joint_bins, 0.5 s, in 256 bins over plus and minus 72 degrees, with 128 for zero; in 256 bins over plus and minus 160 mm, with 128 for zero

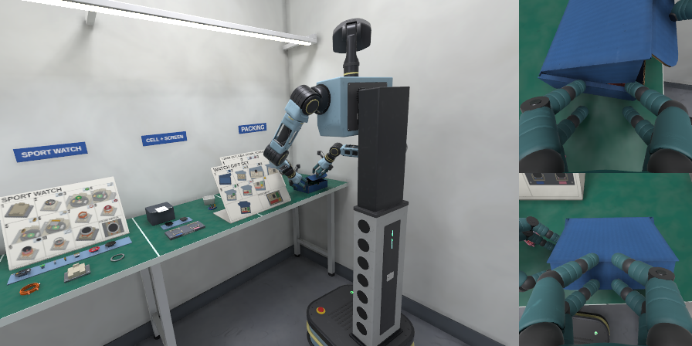R joints -16 15 -20 115 -6 -55 111, 445 -154 116, 66 9 -75, 13 -99 0, 14, tips 19 -15 131, 19 15 131, -19 15 131, -19 -15 131. L joints 33 17 -66 65 73 -35 41, 477 -44 47, 20 -66 -73, -96 -29 0, 44, tips 19 30 131, 19 -31 131, -19 -30 131, -19 30 131. Torso joints 863. Base. Camera -707 881 506, 86 -46 -23, -49 -87 -8

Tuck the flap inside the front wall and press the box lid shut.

135 127 126 119 128 132 130 32 128 128 128 128 128 128 128 128 128 128 128 128 128 128 128 128 128 128 128 102 128 128 128 128 129 128 128 128 128 128 128 128 128 128 128 128
